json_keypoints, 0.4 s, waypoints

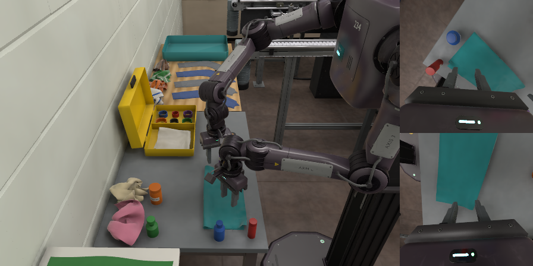R 487 -87 107, 0 0 -100, 95 31 0, 41. L 444 114 107, 0 0 -100, 60 -80 0, 41. Base. Camera 506 848 905, 3 -81 -59, -100 -3 -2
{"right": {"points": [486.9, -87.6, 226.8, 458.0, -96.8, 106.8, 515.9, -78.0, 106.9]}, "left": {"points": [443.7, 113.8, 227.2, 462.7, 89.8, 107.2, 425.9, 138.5, 107.2]}, "base": [0.0, 0.0, 0.000]}

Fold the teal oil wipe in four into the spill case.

{"right": {"points": [479.7, -76.5, 232.5, 450.2, -90.4, 112.6, 508.6, -62.2, 112.5]}, "left": {"points": [418.5, 111.7, 232.6, 428.3, 81.3, 112.6, 408.8, 142.3, 112.6]}, "base": [0.2, -0.2, 0.000]}
